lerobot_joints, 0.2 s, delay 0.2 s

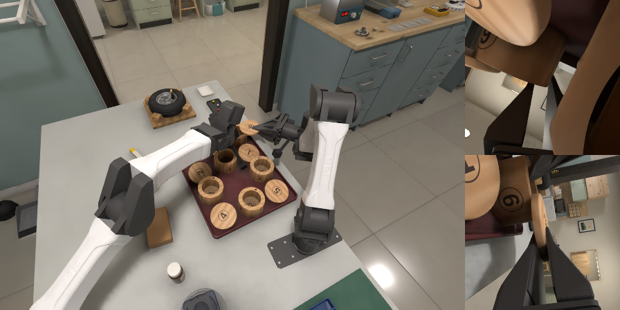R joints -32 41 136 -83 19 86, 455 -337 55, 77 63 -2, 1 2 100, 9. L joints 58 66 39 19 124 38, 481 -244 50, 83 -29 -47, 19 95 -26, 16. Camera -88 -29 642, 60 -24 -76, -38 -93 0
{"right_j1.pos": -31.6, "right_j2.pos": 40.8, "right_j3.pos": 135.6, "right_j4.pos": -82.6, "right_j5.pos": 19.0, "right_j6.pos": 85.9, "right_grip.pos": 11, "left_j1.pos": 58.2, "left_j2.pos": 65.7, "left_j3.pos": 39.2, "left_j4.pos": 19.3, "left_j5.pos": 123.5, "left_j6.pos": 37.9, "left_grip.pos": 22}

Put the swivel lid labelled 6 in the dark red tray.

{"right_j1.pos": -31.6, "right_j2.pos": 39.9, "right_j3.pos": 135.7, "right_j4.pos": -82.3, "right_j5.pos": 19.0, "right_j6.pos": 85.2, "right_grip.pos": 0, "left_j1.pos": 58.2, "left_j2.pos": 65.7, "left_j3.pos": 39.2, "left_j4.pos": 19.2, "left_j5.pos": 123.5, "left_j6.pos": 37.9, "left_grip.pos": 20}
